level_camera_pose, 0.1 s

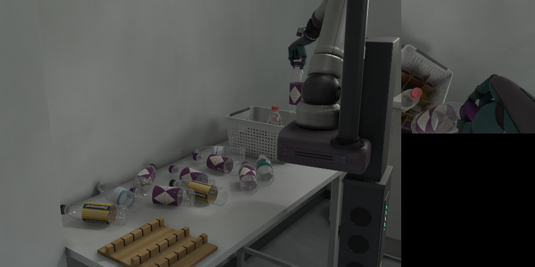R 405 314 2008, 8 99 11, -64 -3 77, 11, tips 15 28 124, 16 63 125, 7 44 69, -10 41 61, -21 40 55. Base. Camera 1453, -1 29 96, 100 2 0
R601579752508599511436497577011t500500500i500500500m500500500r500500500l500500500 B500500500

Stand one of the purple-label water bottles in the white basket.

R601594752509599512436497577000t500503500i501496499r499500500l501500500
